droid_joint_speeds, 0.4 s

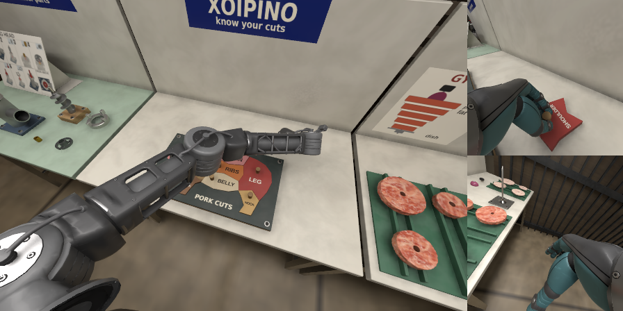R joints 14 125 -5 143 88 -80 131, 360 -388 247, 15 13 -98, 21 -97 -9, 96, tips 15 -12 123, 21 106 124, 4 106 125, -13 107 122. L joints 76 12 -94 46 40 -81 142, 758 221 31, 46 -1 -89, -3 -100 0, 9, tips 15 -33 124, 24 -57 126, 7 -58 125, -10 -40 62. Torso joints 291. Base. Head 43 55. Camera 213 50 645, 42 40 -82, 69 -73 0

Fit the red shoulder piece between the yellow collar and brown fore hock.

[0.00, 0.00, 0.00, 0.00, 0.00, 0.00, 0.00, 0.00, 0.000, 0.000, 0.000, 0.000, 0.000, 0.000, 0.000, 0.000, 0.000, 0.000, 0.000, 0.000, 0.06, 0.05, 0.04, 0.10, 0.01, -0.08, -0.03, 1.00, 0.002, -0.003, 0.000, 0.000, 0.004, -0.001, 0.000, 0.000, 0.000, 0.000, -0.003, -0.008, 0.000, 0.000, 0.000, 0.000, 0.00, 0.00]
